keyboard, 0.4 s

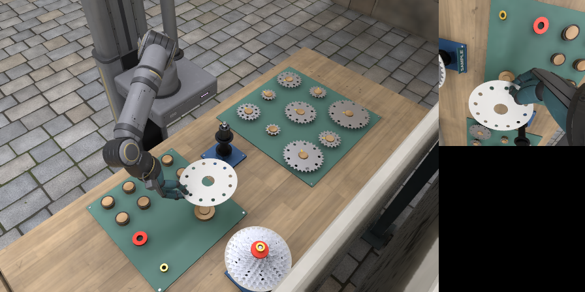R -72 754 489, 93 34 16, -33 94 -5, 0, tips 16 54 94, 17 60 105, 3 61 106. Base. Camera 892, 1 77 64, 100 -1 0

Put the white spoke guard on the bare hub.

> d21 r44 w78 q1 j2
